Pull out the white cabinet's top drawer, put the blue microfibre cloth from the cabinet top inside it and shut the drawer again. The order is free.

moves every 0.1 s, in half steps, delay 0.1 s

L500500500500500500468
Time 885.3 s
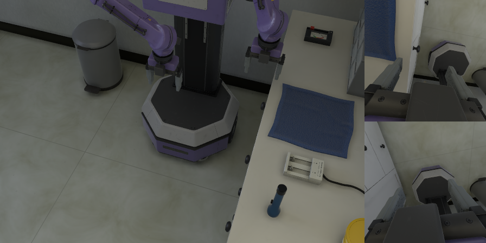C552 R480759498500600500405500532094e415675542 L564743496500600500406500533094e537631552

R488500497500502500500 L496502490499502497500
R472500495500508500500 L490504472500506494500
R445500491500514500500 L479508444499514487500
R423500487500520500500 L469512416499522480500e478522446
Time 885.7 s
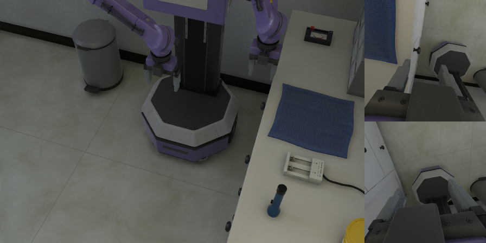C552 R476759497500600500407500536094e412675543 L563744491503600500407503536062e535633549

R409500485500524500500 L460516396500526474500e486526434
R403500483500524500500 L455520385500530472500e492530423
R403500485500526500500 L453528386499532470500e488538422
R402500487500526500500 L452536395497534469500e483544424
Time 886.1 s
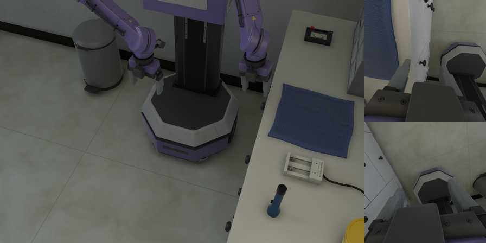C552 R460759495500600500413500549094e403675549 L556747473520598499416517551062e532638536

R400500490500526500500 L451546407497534469500e474552429
R399500494500526500500 L450554420497534469500e466558435
R399500498502526501500 L453562434498534467500e460564443
R400500501501526503500 L455568445496534466500e455568450
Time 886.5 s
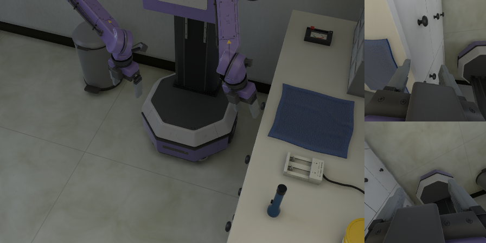C552 R443760493501600500422501562094e394675556 L548756458537593493432532566062e527648524

R401498506499526502500 L461570457496536466500e456568459
R401498510500526500500 L469568464497536469500e460566465
R402500514500526500500 L478564470497536469500e464564471
R401500516502526501500 L487558473497534469500e469562475
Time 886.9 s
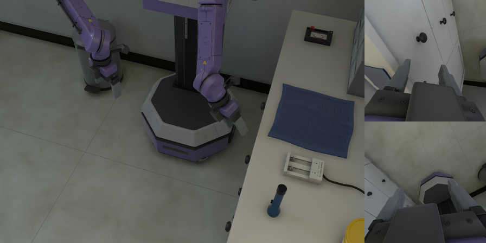C552 R426759495501600500432501573094e387676564 L542767451552584483455544578062e521659517

R401500516501524503500 L496554477498534467500e475558477
R403500517499524502500 L504550480498534467500e478554480
R414498515500522500500 L509546484498536467500e481552482
R430500513500518500500 L514542486498536467500e484548485
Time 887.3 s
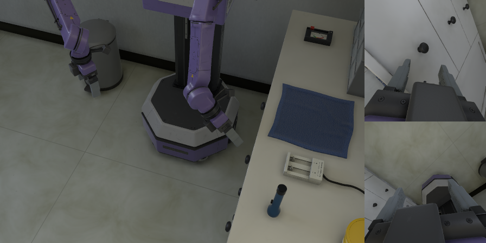C552 R409759497500600500444500583094e381677572 L542776448562573471481551584062e517669513

R453500509500512500500 L518540488498536467500e490548483
L520538487498534467500e494548483
L520538488499534470500e496546483
L520536488499532470500e495548485
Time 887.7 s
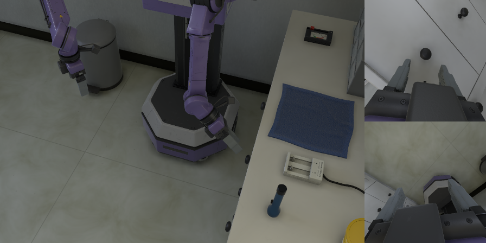C552 R403760499500600500448501585094e379678575 L545783445568560457509552585062e516677510

L514530491500528474500e496542488
R500500500 L511524494499522480500e497534490
L506514496498514488500e500520494
L503506497e502512494
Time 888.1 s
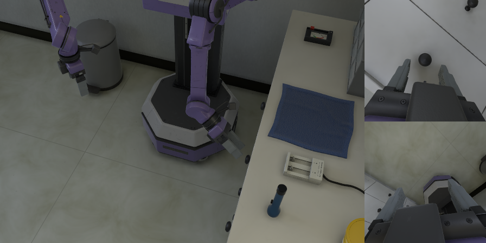C552 R403759499500600500448500585094e379678575 L547788444568551447527550582062e515684508

L501502498499502497500e501506498
Le500502500
hold
hold
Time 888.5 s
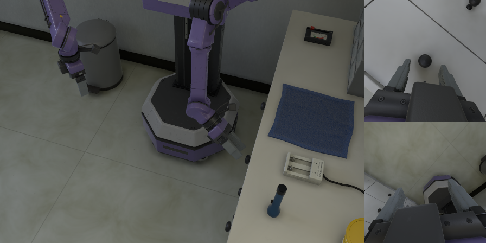C552 R403760499500600500448500585094e379678575 L547788444568550446529550582062e515684508

L511506494e516504487
L521514485e532510474
L530522478e546516465
L535526473e548520465
L535524473e542522471
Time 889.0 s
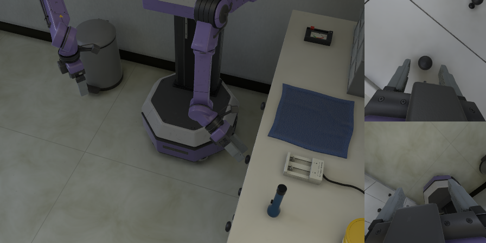C552 R403759499500600500448501585094e379678575 L550791441568550446528550582062e522687503

L530520478
L519512486
hold
hold
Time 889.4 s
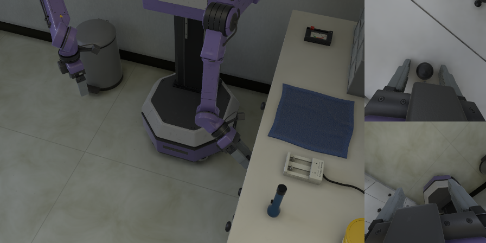C552 R403759499500600500448500585094e379678575 L555794438568550446528550582062e525690500

L500500500500500500460
L500500500500500500460
L500500500500500500460
hold
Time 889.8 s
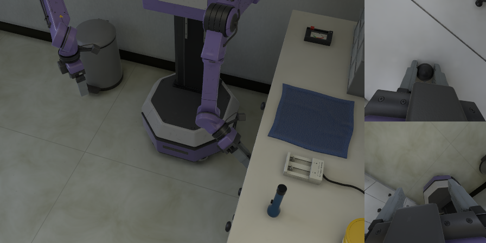C552 R403759499500600500448500585094e379678575 L555794437568549446529550582034e525690500

L499500502
L490500504
L475500509
L457500517
L436500524e478504511
L409502533e486504507
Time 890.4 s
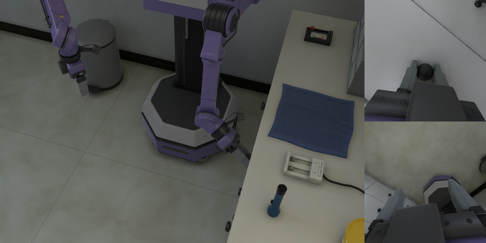C552 R404759498500600500448500585094e380678575 L553794438568549446528550582034e524690501

R494500504500502500500 L391502540e492508503
L387502541e490512504
L387502539e490516504
L387502539e487522506
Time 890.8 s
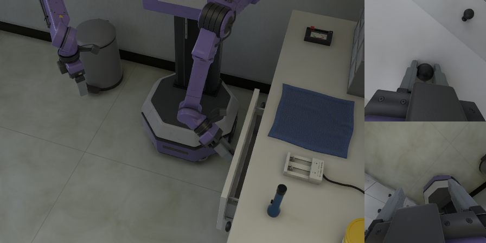C552 R403759499500600500449500586094e379678575 L535794444569549446528550582034e521692502

R500500500 L384502542e490528504
L382502541e489534506
L384502542e484540509
L394502539e486546509
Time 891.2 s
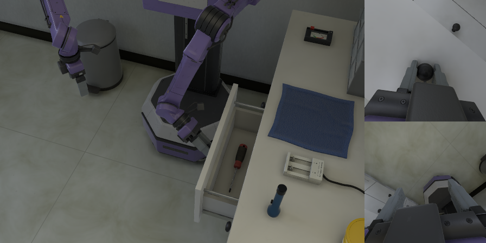C552 R403759498500600500448500586094e380678575 L519794450569549446528550582034e519696503

L407502534e488548508
L427502527e495540507
L447502520e493528508
L470502512
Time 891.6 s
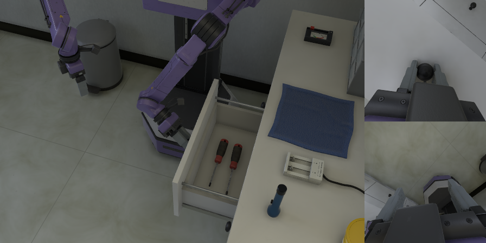C552 R403759499500600500448500586094e380677575 L501794456569549446528550582034e517705505

L484502507
R500500500
hold
hold
L500500500500500500500
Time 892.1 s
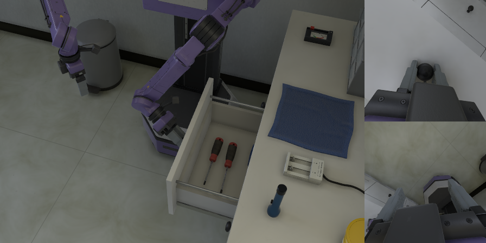C552 R403759499500600500449500586094e380678575 L499794457569549446528550582034e516706506

R500500500
hold
hold
hold
hold
hold
hold
L500500500500500500526
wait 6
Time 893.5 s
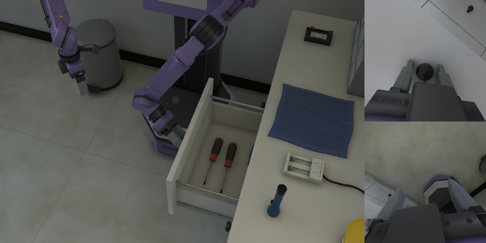C552 R403759499500600500449500586094e380678575 L499794457569549446528550582060e516706506

hold
L497496503
L487486510502498505500
L477470521502494512500
L468444532501484518500
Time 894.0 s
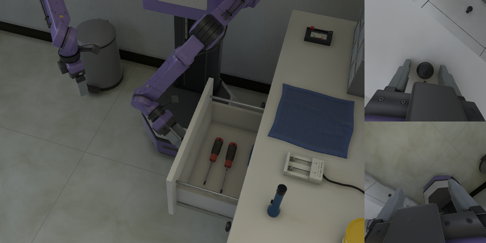C552 R403759499500600500448500586094e380678575 L497792458568551448526550582060e516704506

L465420538500476522500
L476402533500470526500e520412493
L491394527501468530500
L505392519502466533500
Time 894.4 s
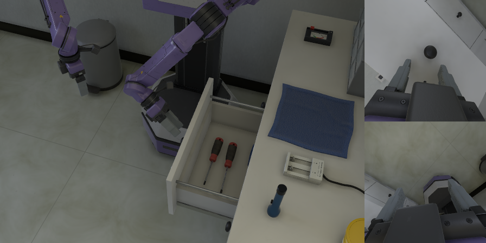C552 R403759499500600500449500586094e380678575 L493777464567561458505553585060e518689505

L513392516502466533500
L522396515503466531500e569406495
L532404511501466530500e579414495
L552418506501464530500
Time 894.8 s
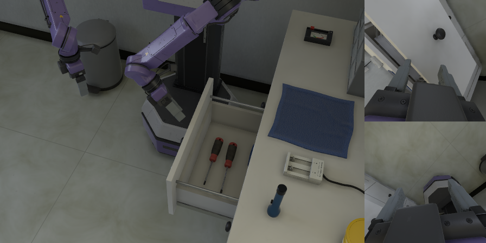C552 R403759499500600500449500586094e380678575 L496759467561574471479551584060e530672504

L568430502503464531520
L590444497502464533500
L604456492503466531500e642454501
L617470489501468530500e651472505
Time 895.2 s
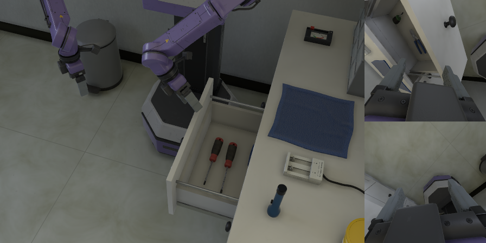C552 R403759499500600500449500586094e380678575 L509748466550585482453544577080e550661504

L624482487501470529500e655488510
L626492486502472527500e653500520
L627494484501472524500e649512527
L628496482501472524500e645522536
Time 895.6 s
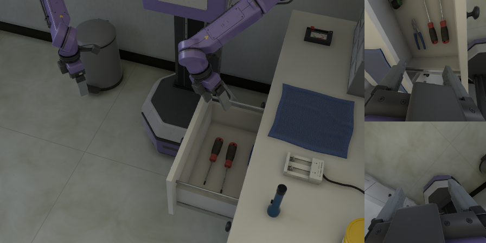C552 R403759499500600500449500586094e380678575 L528746464539592490436535569080e570659505

L628496482501472524500e639532545
L627496484501474524500e634542554
L627496484501474524500e625554559
L625494483501474524500e615564563
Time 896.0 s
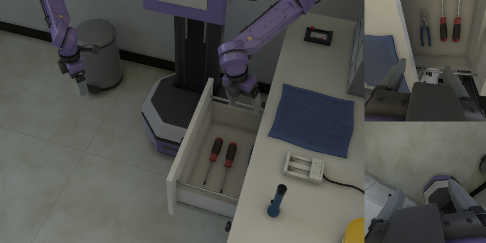C552 R403759499500600500449500586094e380678575 L553745461524597496420522556080e601667515

L626496481501474524500e603572565
L626498481501474524500e591580564
L628500482502474522500e579598560
L628506482501478520500e565618552
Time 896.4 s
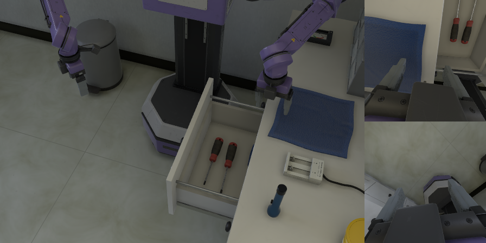C552 R403759499500600500449500586094e380678575 L572744458511599499411510544080e614676524

L627512484502480516500e550618546
L626524488502486512500
L618530491501490507500
L593530494
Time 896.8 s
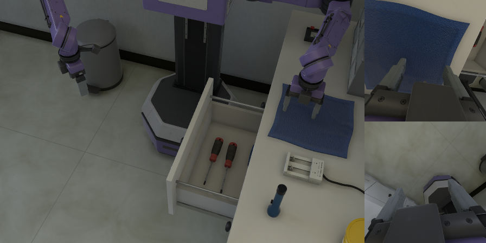C552 R403759499500600500449500586094e380678575 L593747455500600500406500534080e624696532

L566524496
L538514498
hold
hold
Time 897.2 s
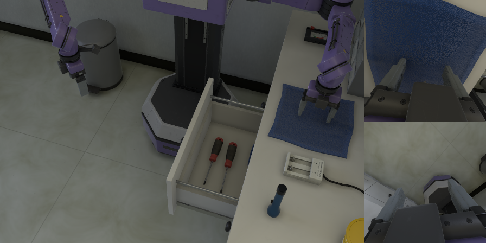C552 R403759499500600500449500586094e380678575 L603751455499600500406499533080e625703535

L502500501
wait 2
L500508500
L500518500
L500528500
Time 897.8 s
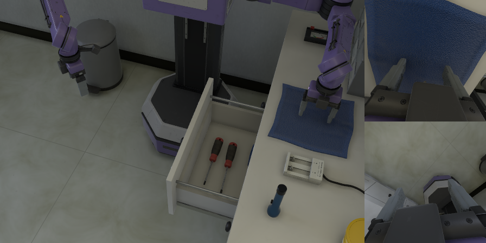C552 R403759499500600500449500586094e380678575 L604752455500600500406500533080e625703535

L500528500
L500524500
L500518500
L499514502
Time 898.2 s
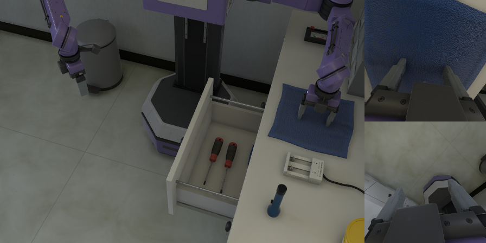C552 R403759499500600500449500586094e380678575 L604756455500600500406500533080e625703536

L500512500500500500486
L500510500
L500508500502500501490
L501508498502500501490
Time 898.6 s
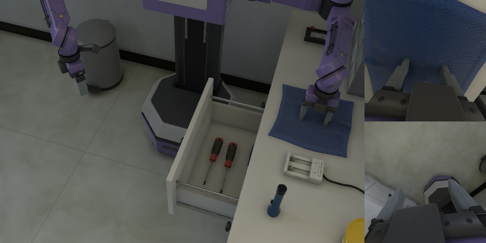C552 R403759499500600500449500586094e380678575 L604756455500600500406500533066e625703536

L499508497500500500490
L499508497500500500490
L500508496
hold
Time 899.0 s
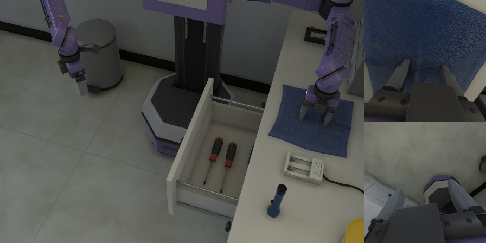C552 R403759499500600500449500586094e380678575 L603756454500600500406500533066e625702535

L500508496500500500490
L500508496500500500490
L500508496500500500490
L500506496502500501490
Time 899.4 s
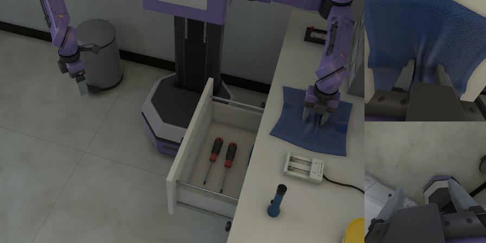C552 R403759499500600500449500586094e380678575 L603756454500600500406500533041e625701535

L499506497502498501490
L499508497500498500490
L501508498500500500490
L501506498500500500490
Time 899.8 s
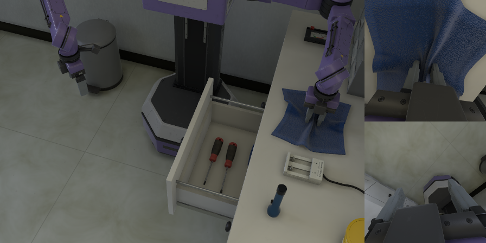C552 R403759499500600500449500586094e380678575 L603756453500600500405500533022e625701534

L501506498500500500490
L503508499500500500491
L502508501500500500493
L502508501500500500495
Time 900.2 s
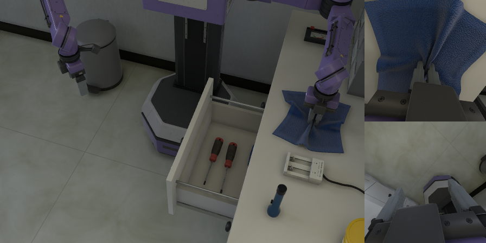C552 R403759499500600500449500586094e380678575 L603756453500600500406500533009e625701534

hold
hold
L496488500
L488472502
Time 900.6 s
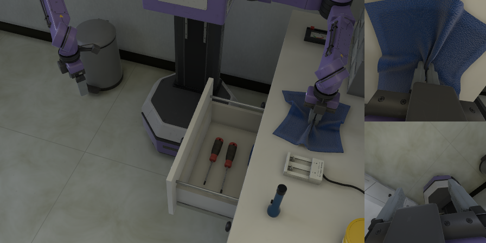C552 R403759499500600500449500586094e380678575 L603756453500600500405500533008e625701534

L476442501
L464416503
L448400505
L433400506
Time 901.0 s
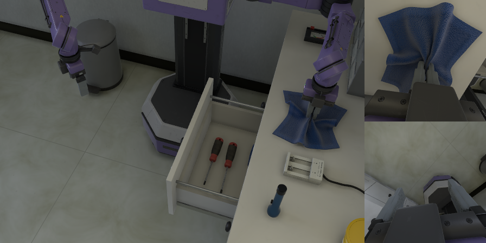C552 R403759499500600500449500586094e380678575 L598743453500600499405500533008e624697533

L413418506e481444473
L396440506
L382464509
L376480508
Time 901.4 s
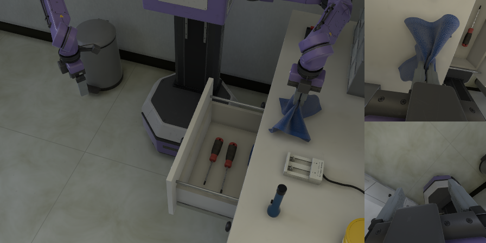C552 R403759499500600500449500586094e380678575 L581732454501600500405501533008e620687528

L373492510
L373500510
L371504509
L372506507
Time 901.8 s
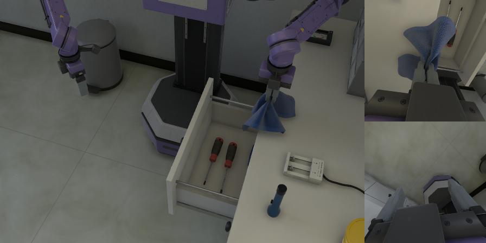C552 R403759499500600500449500586094e380678575 L559731456501600500406501533008e612676521

L379506507
L387506509
L409504507
L434502504
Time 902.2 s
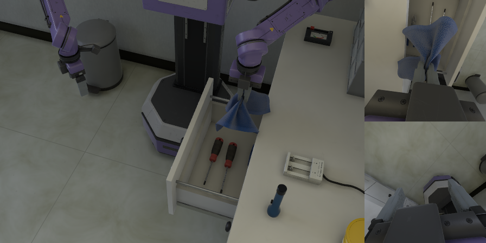C552 R403759499500600500449500586094e380678575 L541732457501600500406501533008e603669516

L463502500
hold
hold
hold
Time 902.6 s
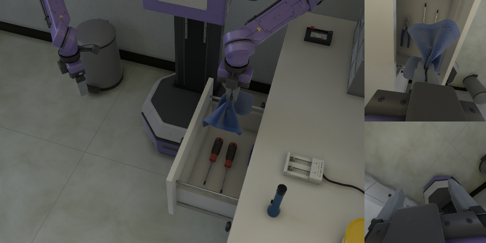C552 R403759499500600500448500586094e380678575 L535732458500600500406500533008e597666513

hold
hold
hold
hold
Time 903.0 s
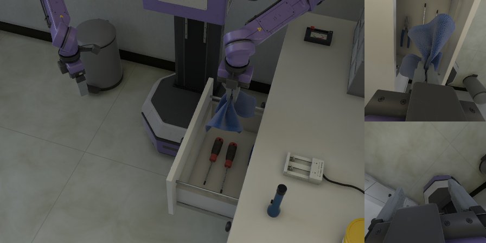C552 R403759499500600500449500586094e380678575 L535732457500600500406500533008e597666513

hold
hold
L500516500
L500534500e503516493
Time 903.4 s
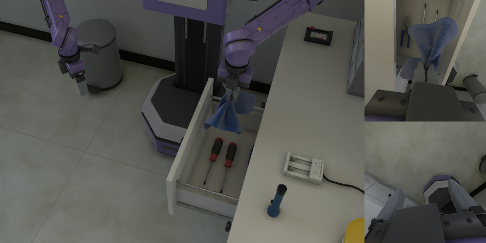C552 R403759499500600500449500586094e380678575 L535732457500600500406500533008e597666513

L501562503e505528487
L502582501
L500600500
L500608500
